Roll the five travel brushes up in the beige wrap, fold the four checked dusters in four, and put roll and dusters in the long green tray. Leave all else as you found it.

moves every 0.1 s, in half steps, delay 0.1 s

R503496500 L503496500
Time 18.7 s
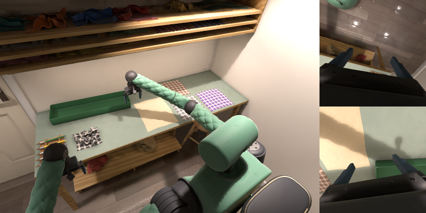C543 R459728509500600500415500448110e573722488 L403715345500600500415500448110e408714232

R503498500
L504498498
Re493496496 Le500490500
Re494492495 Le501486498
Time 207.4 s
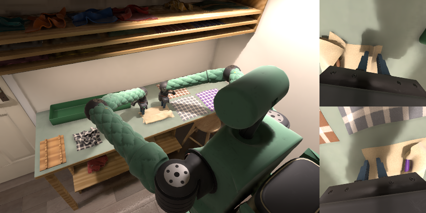C543 R520762530499600500544500410022e633654501 L476762509500600500456500590024e430655402

hold
hold
hold
R501500498498500499497 L500502497500500500497
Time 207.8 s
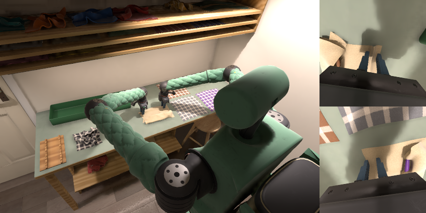C543 R520762530499600500544500410022e633654501 L476762509500600500456500590022e430655402

hold
hold
hold
R500500497501500498495 L500502497500500500496
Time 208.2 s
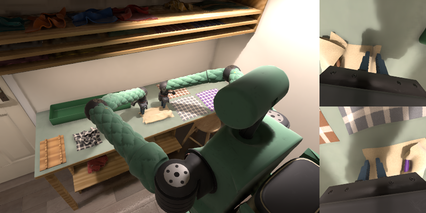C543 R520762530500600499544499410019e633655501 L476762509500600500456500590019e430655402

hold
L500502497500500500497
hold
hold
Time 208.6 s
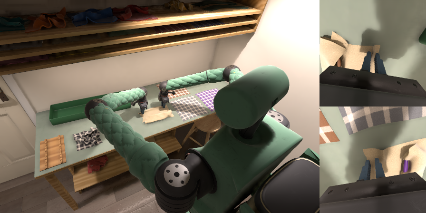C543 R520762530500600500544500410014e632654501 L476762509500600500456500590012e430655402

hold
R498500499500500500496 L500502497500500500497
hold
R501500498500500500496
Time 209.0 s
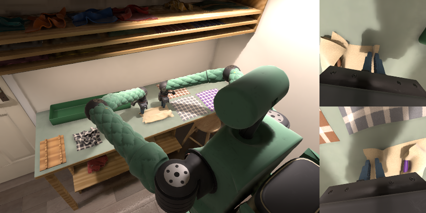C543 R520762530500600499544499410013e632655501 L476762510500600500456500590008e430655402

R501500498502500501497
hold
hold
L498502496500500500497
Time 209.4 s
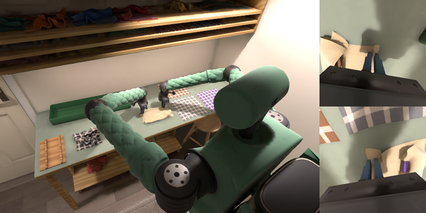C543 R520762530500600500544500410009e633655501 L476762510500600500456500590008e430655402

R498500499500500500497
R498500499500500500506
L500502497500500500505
R501502498501500498490 L500502497500500500495
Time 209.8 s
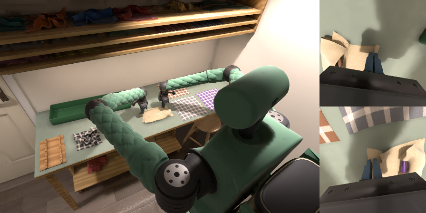C543 R520762530499600499544500410006e633655501 L476762510500600500456500590002e430655402

hold
hold
hold
hold
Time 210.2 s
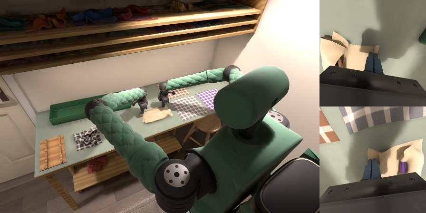C543 R520762531500600500544500410002e632655501 L476762510500600500456500590002e430655402

hold
R489490522e465508501 L487492521
R475482547e449506501 L474482546
R466482561e440510499 L468482559
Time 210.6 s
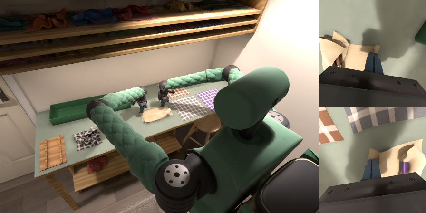C543 R518761534500600500544500410002e631654501 L474762513500600500456500590002e431655403

R465486565e430518498 L465488565
R464488569e422524496 L464490569
R466490568e419528494 L464490567
R472492555e428526491 L470490553
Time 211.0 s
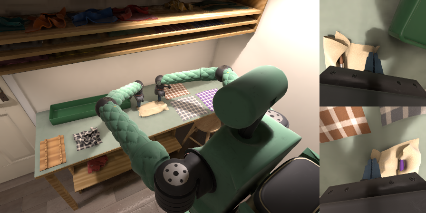C543 R511759550500600499544499410002e620655501 L467760529501600499456501590002e440658410

R481490534 L481490534
R494478513 L494478510
R502466491 L503466490
R510456479 L508456478
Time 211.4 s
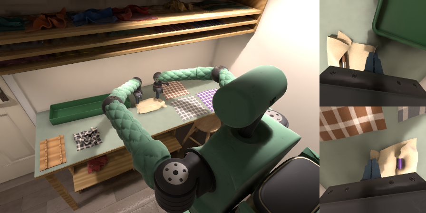C543 R508757556500600500544500410002e613656500 L464757535500600500456500590002e447660415

R512452474 L511454472e494488498
R515460470 L512460471e494488498
R516470466 L515470468e496492499
R517476465 L516476463
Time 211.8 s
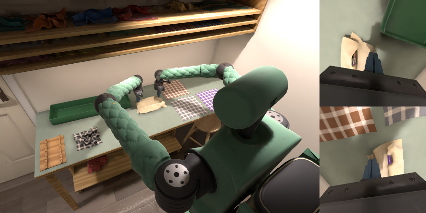C543 R510748551500600500544500410002e620651501 L466749529500600500456500590002e440652411

R518478460e510494501 L518476460
R518478460e507494501 L518480460
R517474462 L517476462
R514474465 L514474465
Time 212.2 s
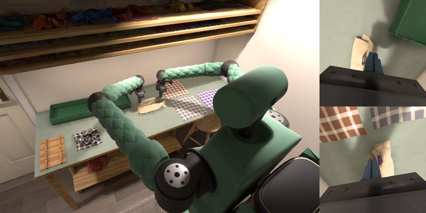C543 R514744544500600500544500410002e627646502 L470745522500600500456500590002e434647406

R516474469 L515474468
R513472472 L512472471
R513470472 L513470472
R512470474e496504502 L512470474e500492500
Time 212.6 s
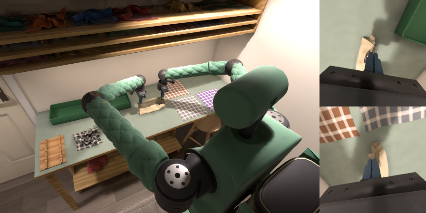C543 R517738536500600500544500410002e633643501 L473739515500600500456500590002e429643402

R511470472e497494500 L509472474e500490503
R511472475e500490500 L509472474
R510474479 L510474477
R508476481 L508476481
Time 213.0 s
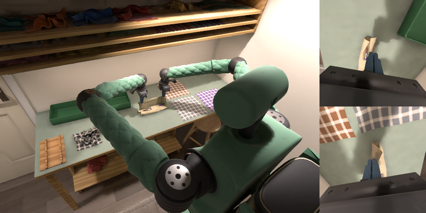C543 R520733531500600500544500410002e637640501 L476733510500600500456500590002e426638400

R507480482 L506482484
L503488490
hold
hold
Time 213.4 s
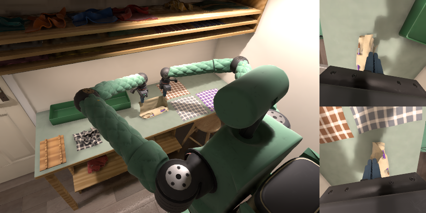C543 R521730529500600500544500410002e640638501 L477730508500600500456500590002e424636398

hold
hold
hold
hold
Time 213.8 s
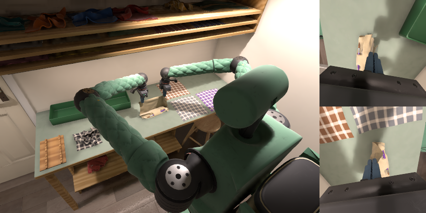C543 R521730529500600500544500410002e640638501 L477730508500600500456500590002e424636398

hold
R500496497
hold
R501494496 L500496494
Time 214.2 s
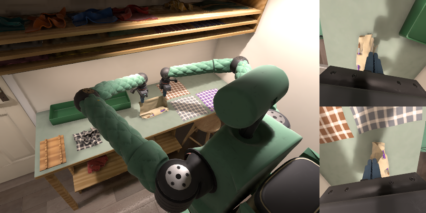C543 R521730529500600500544500410002e640638501 L477730508500600500456500590002e424636398

R503488490 L503488490
R506482484 L506482484
R510476479 L507476480
R511474478 L508474478
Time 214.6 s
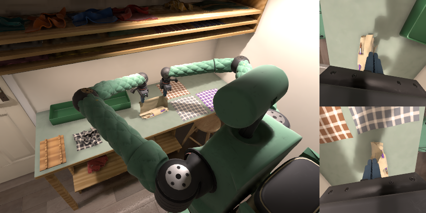C543 R522728527500600500544500410002e641637501 L478728506500600500456500590002e423634397

R510472477 L510474477
R510472477 L511474475
R511474475e497494500 L510474477
R511474475e497490500 L510472477
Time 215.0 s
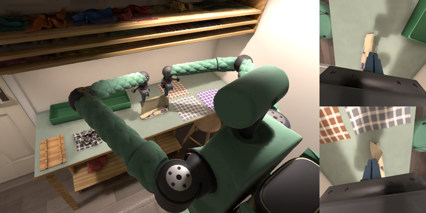C543 R524722522500600500544500410002e645635500 L480723501500600500456500590002e421631394

R510474477 L510474477
R510474479 L510476477
R508478481 L507480480
R506482484 L505484485
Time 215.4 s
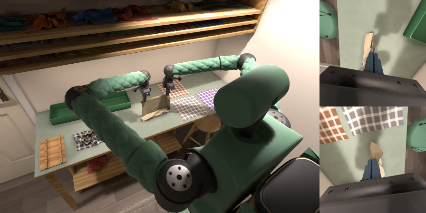C543 R526718518500600500544500410002e648632499 L482718497500600500456500590002e419628392

L502490491
hold
hold
hold
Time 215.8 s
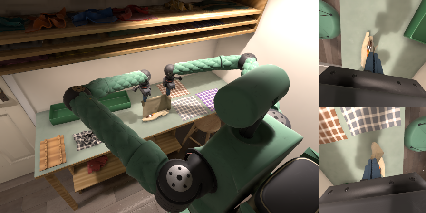C543 R527716517500600500544500410002e649631499 L483717495500600500456500590002e418627391

hold
hold
hold
hold
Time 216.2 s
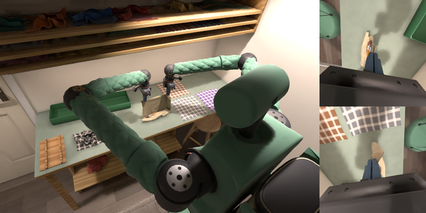C543 R527716517500600500544500410002e649631499 L483717495500600500456500590002e418627391

R500496497
hold
R496498505 L496498505
R487500521 L487502521
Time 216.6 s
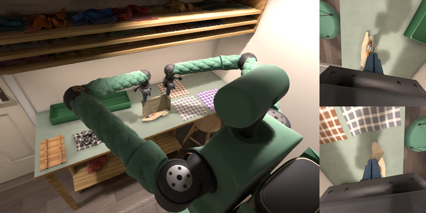C543 R527716517500600500544500410002e649631499 L483717495500600500456500590002e418627391

R480504536 L480504536
R477508546 L475508544
R473508550 L474510549e533524539
R475508547 L475510547
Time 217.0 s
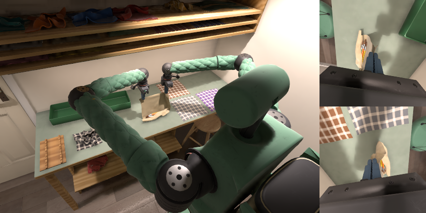C543 R523718526500600499544499410002e645633500 L479719504500600499456501590002e421630394

R478510541e451512505 L475510542
R479516537 L479516537
R479520537 L479522537e535532536
R479528537 L479526537
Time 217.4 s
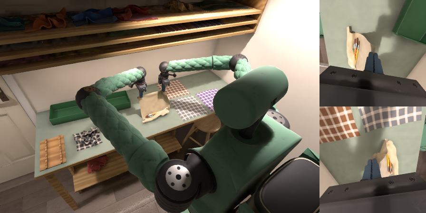C543 R518722536500600499544499410002e637635501 L474723515500600500456501590002e426634399

R482534537 L480532536
R481536534 L480536533
R483536533 L484536531
R484536528 L482536530
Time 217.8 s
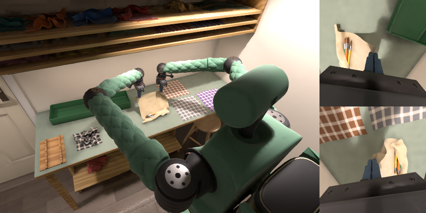C543 R514729543500600499544499410002e630639502 L470729522500600499456501590002e431639405

R485536527 L485538527
R485538524 L485538524
R485540524e444536497 L485542524e552546534
R488544524e447538494 L488544524
